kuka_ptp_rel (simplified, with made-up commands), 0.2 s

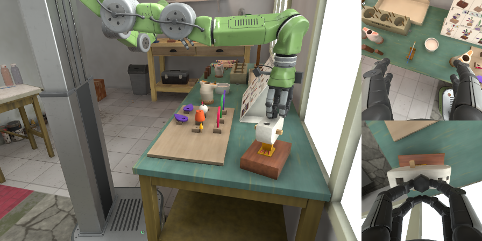R joints 10 49 21 22 36 -112 -29, 677 -297 185, 0 0 -100, 56 83 0, 24, tips 18 -20 146, 18 20 146, -18 6 142, -18 -5 142. L joints 62 -7 54 80 81 -135 95, 409 551 300, 57 2 -82, 4 -100 0, 126, tips 18 74 147, 18 -74 147, -18 -74 147, -18 74 147. Torso joints 794. Base. Camera 399 -1003 490, -4 91 -41, 100 2 -4

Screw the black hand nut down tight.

R: PTP_REL {A1 0.61, A2 -3.54, A3 5.76, A4 -2.07, A5 0.20, A6 0.32, A7 20.60}
R: GRIP(9.1)
R: SET_thumb({thumb_x -0.1, thumb_y -1.2, thumb_z 0.7})
R: SET_index({index_x -0.5, index_y 1.9, index_z 1.5})
R: SET_middle({middle_x 0.0, middle_y 1.1, middle_z 1.1})
R: SET_ring({ring_x 0.0, ring_y -1.0, ring_z 0.6})
